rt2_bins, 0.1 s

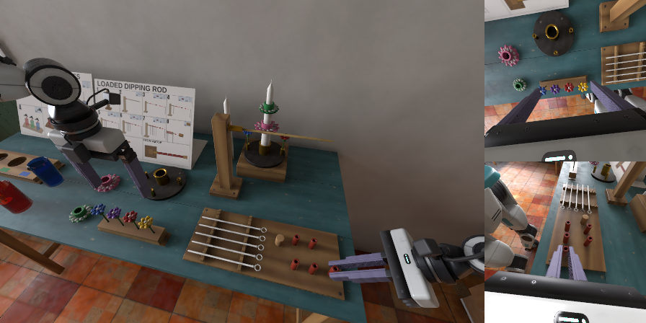R 366 -164 36, 1 71 -71, 100 -1 0, 15. L 395 382 170, 0 0 -100, 0 -100 0, 128. Base. Camera 151 18 553, 71 16 -68, 22 -98 0

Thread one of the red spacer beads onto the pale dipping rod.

0 130 128 142 127 139 119 254 128 128 128 128 128 128 0 128 128 128
